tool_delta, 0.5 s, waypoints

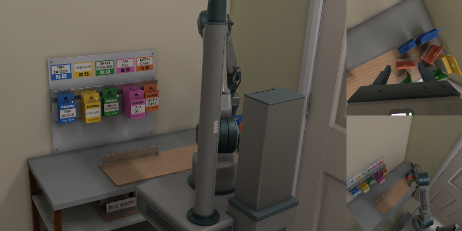R 233 669 1806, -4 96 26, 99 0 15, 75. Base. Camera 818, 1 34 94, 100 -3 0

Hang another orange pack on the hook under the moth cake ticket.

R488502543499499501500 B500500500
